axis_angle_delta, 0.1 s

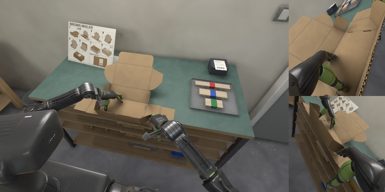R 417 -214 842, 10 6 -99, 84 53 12, 96, tips 15 -12 123, 21 102 125, 4 106 126, -13 107 121, -28 104 102. L 539 67 815, 1 -1 -100, -81 59 -1, 96, tips 15 12 123, 22 -105 124, 4 -109 125, -13 -107 122, -28 -104 102. Base. Camera -10 -272 1564, 66 17 -73, 23 -97 -2

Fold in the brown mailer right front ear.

right position: 1.5 2.5 0.5; rotation: -0.17 0.29 -0.94 9.0; index: 0.0 0.3 -0.1; middle: 0.0 0.2 0.0; ring: 0.0 0.0 0.0; little: 0.0 0.0 0.0
left position: -0.2 0.1 -0.9; rotation: 0.40 0.91 -0.06 2.3; thumb: 0.0 0.0 0.0; index: 0.0 0.0 0.0; middle: 0.1 0.0 0.1; ring: 0.0 0.0 0.0; little: 0.0 0.0 0.1
base: 0.0 0.0 0.0
